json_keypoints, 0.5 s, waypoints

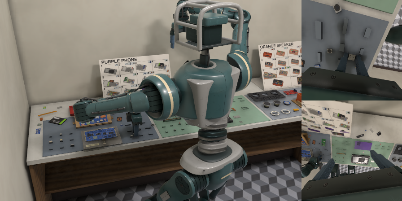R 447 -239 377, 0 0 -100, 0 -100 0, 110. L 329 142 12, 0 0 -100, -94 35 0, 25. Base. Camera -837 886 953, 71 -51 -48, -58 -81 1
{"right": {"points": [447.1, -239.3, 497.5, 447.1, -174.3, 377.5, 447.1, -304.3, 377.4]}, "left": {"points": [328.9, 141.6, 132.1, 307.9, 150.0, 12.1, 350.0, 134.4, 12.0]}, "base": [0.0, 0.0, 0.000]}

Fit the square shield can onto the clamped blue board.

{"right": {"points": [447.6, -239.4, 497.7, 447.6, -174.3, 377.7, 447.5, -304.3, 377.7]}, "left": {"points": [329.2, 141.6, 133.1, 318.6, 146.0, 13.1, 339.2, 138.5, 13.0]}, "base": [-0.5, 0.2, 0.000]}
